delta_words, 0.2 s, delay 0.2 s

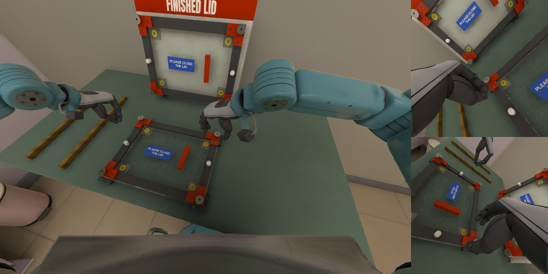R 31 346 260, 2 100 0, -80 2 59, 50, tips 15 14 124, 24 79 126, 7 79 126. L -319 365 332, 0 100 -1, -31 -1 -95, 0, tips 16 -42 124, 23 -52 125, 7 -50 125. Base. Head 0 55. Camera 500, 0 82 57, 100 0 0

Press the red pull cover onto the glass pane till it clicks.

done
